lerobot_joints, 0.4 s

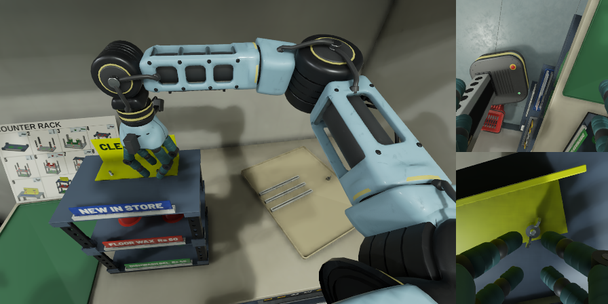R joints 107 27 -96 92 -75 91 15, 477 -72 1222, 0 0 -100, -65 -76 0, 15, tips 19 -16 131, 19 16 131, -19 16 131, -19 -16 131. L joints 117 104 -117 124 -91 91 13, 332 402 1121, -1 -9 -100, 99 -17 0, 112, tips 19 66 131, 19 -66 131, -19 -66 131, -19 66 131. Torso joints 872. Base. Head -32 44. Camera 123 -41 1576, 61 -38 -70, -53 -85 0
{"right_j1.pos": 106.7, "right_j2.pos": 27.2, "right_j3.pos": -96.3, "right_j4.pos": 92.2, "right_j5.pos": -75.3, "right_j6.pos": 90.7, "right_j7.pos": 15.0, "right_grip.pos": 14, "right_thumb_x.pos": 18.6, "right_thumb_y.pos": -15.7, "right_thumb_z.pos": 130.9, "right_index_x.pos": 18.6, "right_index_y.pos": 15.6, "right_index_z.pos": 130.7, "right_middle_x.pos": -18.6, "right_middle_y.pos": 15.7, "right_middle_z.pos": 130.9, "right_ring_x.pos": -18.6, "right_ring_y.pos": -16.0, "right_ring_z.pos": 131.0, "left_j1.pos": 116.9, "left_j2.pos": 103.6, "left_j3.pos": -117.3, "left_j4.pos": 124.3, "left_j5.pos": -90.7, "left_j6.pos": 91.2, "left_j7.pos": 12.6, "left_grip.pos": 100, "left_thumb_x.pos": 18.8, "left_thumb_y.pos": 66.4, "left_thumb_z.pos": 130.9, "left_index_x.pos": 18.6, "left_index_y.pos": -65.9, "left_index_z.pos": 130.7, "left_middle_x.pos": -18.6, "left_middle_y.pos": -66.0, "left_middle_z.pos": 130.9, "left_ring_x.pos": -18.6, "left_ring_y.pos": 65.7, "left_ring_z.pos": 130.8, "t1.pos": 872.1, "forward.pos": 0.0, "left.pos": 0.0, "turn_left.pos": 0.0, "pan.pos": -31.9, "tilt.pos": 44.1}

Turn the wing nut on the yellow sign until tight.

{"right_j1.pos": 104.8, "right_j2.pos": 31.3, "right_j3.pos": -93.2, "right_j4.pos": 98.2, "right_j5.pos": -80.8, "right_j6.pos": 93.0, "right_j7.pos": -49.2, "right_grip.pos": 14, "right_thumb_x.pos": 18.6, "right_thumb_y.pos": -15.5, "right_thumb_z.pos": 130.8, "right_index_x.pos": 18.6, "right_index_y.pos": 15.7, "right_index_z.pos": 130.7, "right_middle_x.pos": -18.6, "right_middle_y.pos": 15.6, "right_middle_z.pos": 130.8, "right_ring_x.pos": -18.6, "right_ring_y.pos": -15.7, "right_ring_z.pos": 130.9, "left_j1.pos": 116.9, "left_j2.pos": 103.6, "left_j3.pos": -117.3, "left_j4.pos": 124.3, "left_j5.pos": -90.6, "left_j6.pos": 91.3, "left_j7.pos": 12.6, "left_grip.pos": 100, "left_thumb_x.pos": 18.8, "left_thumb_y.pos": 66.2, "left_thumb_z.pos": 131.0, "left_index_x.pos": 18.6, "left_index_y.pos": -66.0, "left_index_z.pos": 130.6, "left_middle_x.pos": -18.6, "left_middle_y.pos": -66.9, "left_middle_z.pos": 131.3, "left_ring_x.pos": -18.6, "left_ring_y.pos": 65.8, "left_ring_z.pos": 130.7, "t1.pos": 871.8, "forward.pos": 0.0, "left.pos": -0.1, "turn_left.pos": 0.0, "pan.pos": -31.9, "tilt.pos": 44.1}
